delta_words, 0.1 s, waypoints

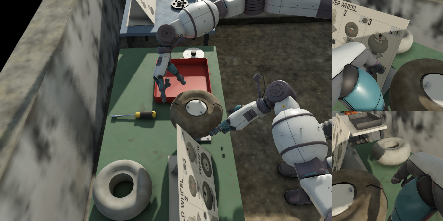R -5 857 768, 43 81 -39, -67 -1 -74, 82, tips 21 -11 152, 21 128 153, 8 55 93. L 193 860 587, -44 82 37, 64 0 77, 82, tips 22 11 153, 21 -127 153, 9 -54 93. Base. Camera 1043, -4 80 60, 100 4 0

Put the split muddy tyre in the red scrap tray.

R right 12 down 47 near 10 cw 1 close 1t500500500i500500500m500499500 L left 14 down 47 away 12 tipaway 0t500500500i500500500m500500500 B501500500
